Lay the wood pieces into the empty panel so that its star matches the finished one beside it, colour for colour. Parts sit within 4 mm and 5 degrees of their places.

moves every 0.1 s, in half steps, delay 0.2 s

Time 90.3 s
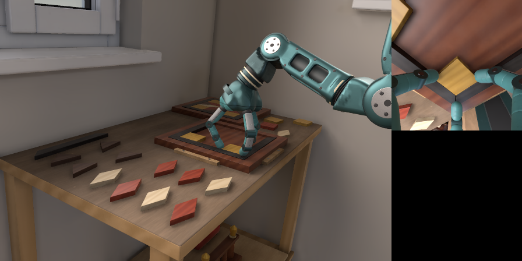C517 R527571443501599487596495473061t500461645i533519645m467519645e587527398

R499494504
hold
hold
hold
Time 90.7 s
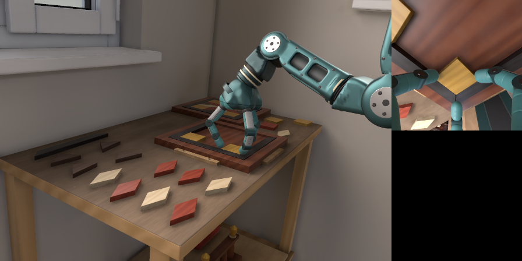C517 R527570444501599487596495473061t500461645i533519645m467519645e587527399

R500494500t500504495i495497492m504497492
R500486500t500511491i491495491m509495491
R500476500t500507497i497499500m502499500
R496466499t500498501i500500498m500500498
R483442495500494500500t500500498i498499498m502499498
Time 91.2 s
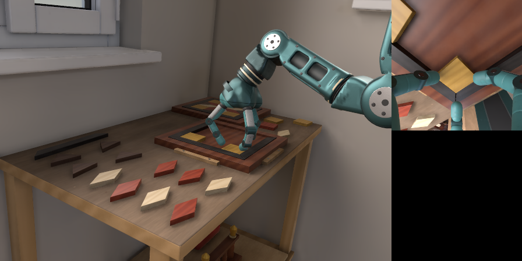C517 R527569444501599487596495473051t500466641i529517639m471517640e587527399

R462422487501486502500t500499497i498499496m502499496
R433416474503476503500t500502496i497498498m503498498
R406424464503468503500t500502498m503499499
R388440457505464504500t500503499
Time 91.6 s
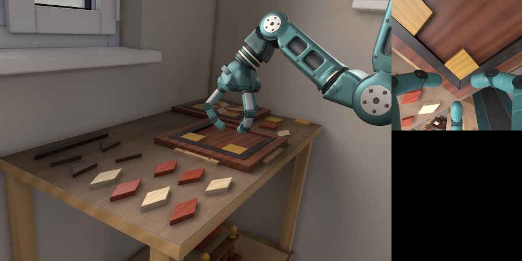C517 R524558443501599488597496477046t500468638i526515637m473515637e583527403

R378454454505464504500t500503500
R374468453505466504500
R372476452505468504500t500502500
R370486452505472504500
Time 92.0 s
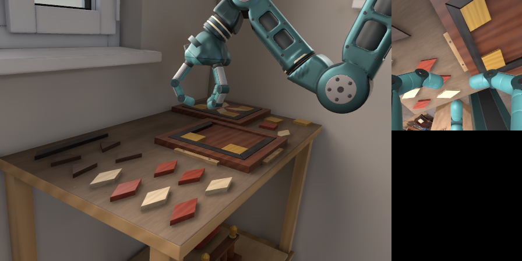C517 R502545434501600493600499501041t500470636i525514637m476514637e566524411

R370492452505474504500
R376498453505476504500
R389500459505480504500
R417502470503486503500
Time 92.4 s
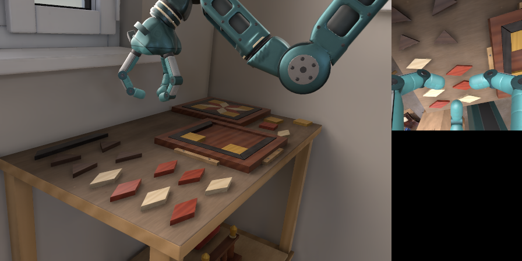C517 R475541424502600497597499522040t500472636i525514637m476514637e546516412

R449502483503492503500
R476504495
R494502500
hold
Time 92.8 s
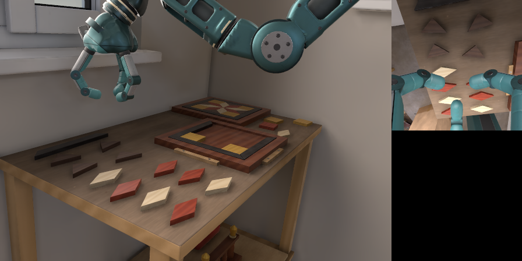C517 R457541417501600500594499533040t500472636i525514637m476514637e534508411

hold
hold
hold
R500504500
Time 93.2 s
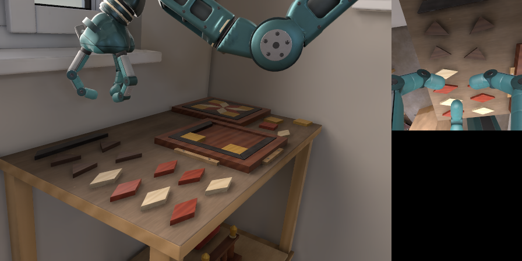C517 R457541417500600500594500533040t500472636i525514637m476514637e533508410

R500516500e500516500
R500532500e500532500
R502546501e502544501
R500552500e502546501
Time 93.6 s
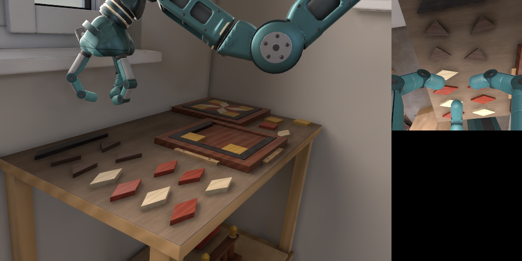C517 R457543417500600500594500533040t500472636i525514637m476514637e533509410

R500552500e502546501
R500548500e502544501
R500540500e500542500
R500540500e500542500
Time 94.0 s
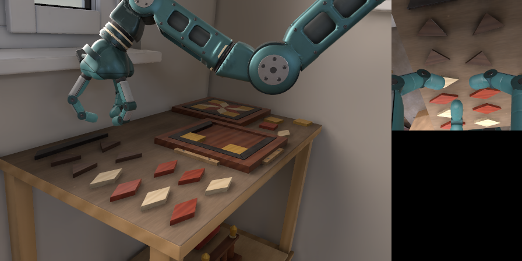C517 R457554417500600500594500533040t500472636i525514637m476514637e534518410

R500540500e500542500
R500542500e500542500
R500534500e498542501
R500520500e496530501
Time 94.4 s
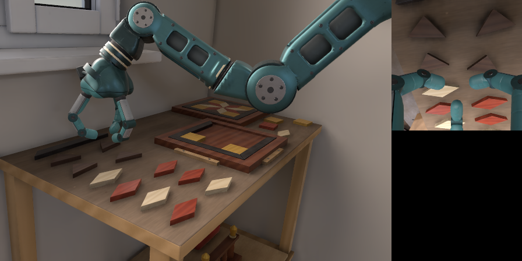C517 R457563417500600500594500533040t500472636i525514637m476514637e534527410

hold
hold
hold
R502500501
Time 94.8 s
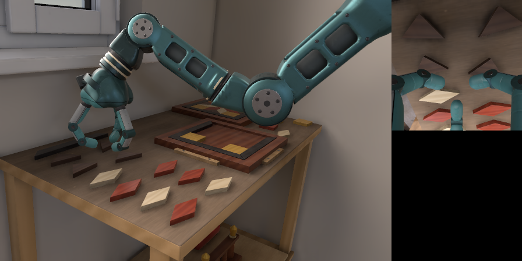C517 R456566417500600500594500533040t500472636i525514637m476514637e533533410

hold
R498496501
R494490500
R463496504
R420510510
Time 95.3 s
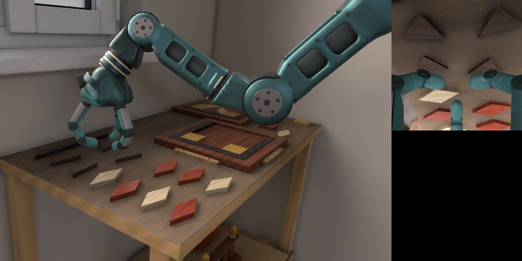C517 R456566417500600500594500533040t500472636i525514637m476514637e533533411

R400524515
R409532513
R428534510
R450528506
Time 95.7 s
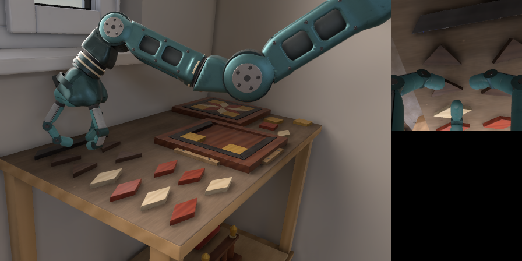C517 R441568419501600500594499533040t500472636i525514637m476514637e523523412

R472520504
R487510502
hold
hold
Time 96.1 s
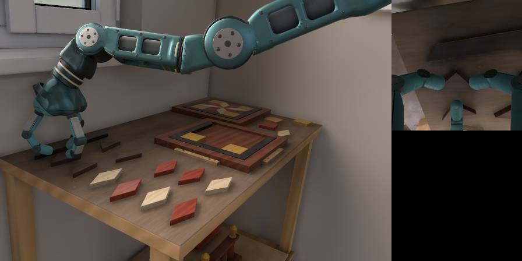C517 R432573420501600500594499533040t500472636i525514637m476514637e513509414

hold
R502498501
R504496501
R502500501
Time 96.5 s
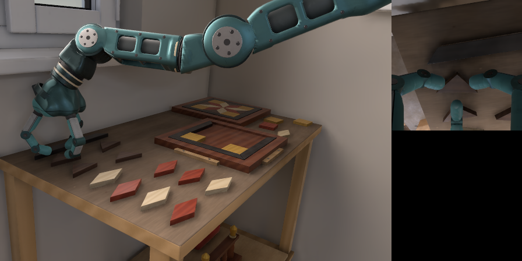C517 R432573420500600500594500533040t500472636i525514637m476514637e513508414

R502506501
R500510500
R500512500
R500512500
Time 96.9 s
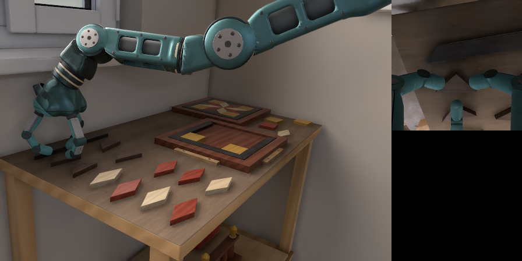C517 R432574420500600500594500533040t500472636i525514637m476514637e513509414

R500512500
hold
R500502500
hold
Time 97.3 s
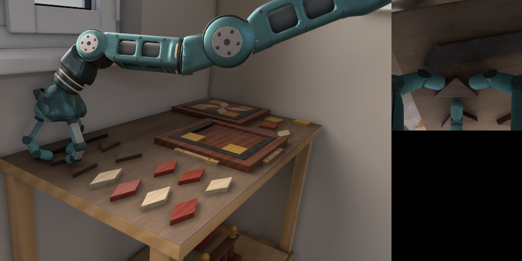C517 R432576420500600500594500533040t500472636i525514637m476514637e513508414

hold
Rt500505500i495497500m505497500
Rt500510500i490494500m510494500
Rt500500499i499499500m501499500
Rt500501499i497498498m503498498
Rt500497500i499499499m501499499
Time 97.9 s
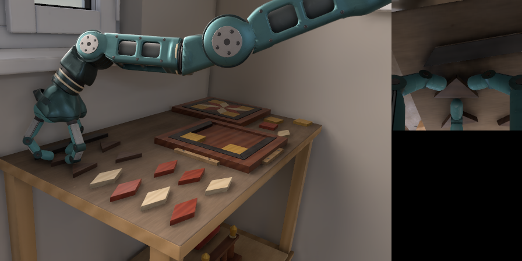C517 R432576420500600500594500533031t500477636i521512637m479512637e513508414

Rt500502499i495497498m505497498
Rt500502499i495497498m505497498
Rt500504501i501500501m499501501
Rt500501500i499500500m501500500
